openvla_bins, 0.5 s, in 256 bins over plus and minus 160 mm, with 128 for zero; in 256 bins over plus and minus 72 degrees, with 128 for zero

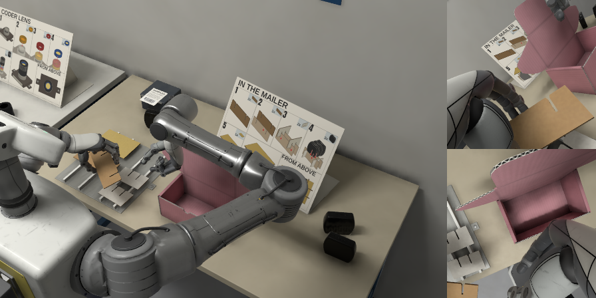R -211 45 1451, -80 42 42, 59 60 53, 10, tips 15 32 134, 16 69 136, 7 47 80, -11 43 71. L -372 48 1588, 27 62 73, -86 49 -9, 56, tips 12 -12 134, 26 -85 136, 7 -85 135, -11 -44 63. Base. Camera 1257, -1 -73 -68

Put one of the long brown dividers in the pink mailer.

128 128 128 128 128 128 25 128 128 128 128 128 128 128 128 128 128 128 128 195 124 73 134 170 141 102 128 128 128 128 128 128 128 128 128 128 128 128 128 128 128
